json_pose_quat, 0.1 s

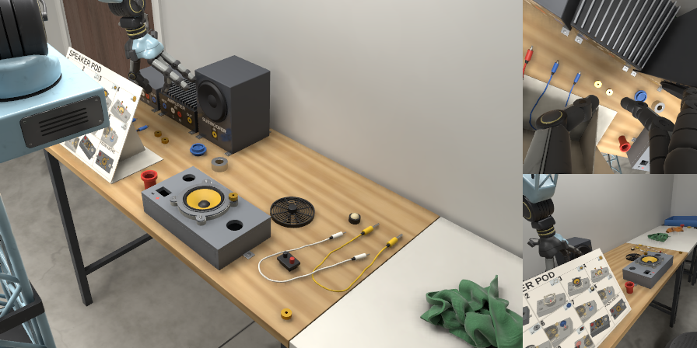R 594 516 181, 16 -13 -98, 53 -83 20, 37, tips 0 -31 176, 30 121 161, 0 29 178, -30 125 157. Base. Camera -166 -977 996, 51 64 -58, 78 -62 0
{"arm": {"position": [0.594, 0.516, 0.181], "rotation": [0.085, 0.954, 0.283, 0.058], "gripper": 0.037, "thumb": [0.000, -0.031, 0.176], "index": [0.030, 0.121, 0.161], "middle": [0.000, 0.029, 0.178], "ring": [-0.030, 0.125, 0.157]}, "base": [0.000, 0.000, 0.000]}

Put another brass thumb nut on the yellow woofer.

{"arm": {"position": [0.591, 0.517, 0.181], "rotation": [0.064, 0.957, 0.279, 0.045], "thumb": [0.000, -0.032, 0.176], "index": [0.030, 0.122, 0.160]}, "base": [0.000, 0.000, 0.001]}
